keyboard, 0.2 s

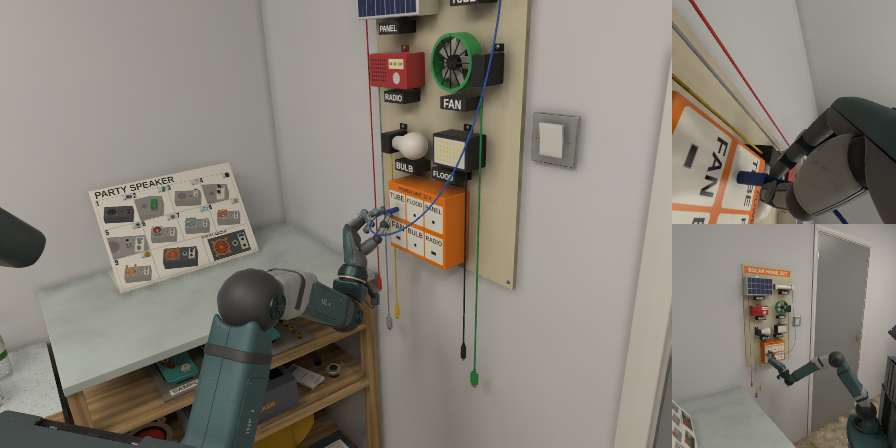R 75 403 1090, 77 -60 21, -56 -47 68, 1, tips 15 35 124, 16 57 125, 6 44 67. Base. Camera 1454, -3 36 93, 100 7 0

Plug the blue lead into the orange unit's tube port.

> z20 thumb -1 -6 0 index 0 6 0 middle 0 0 3
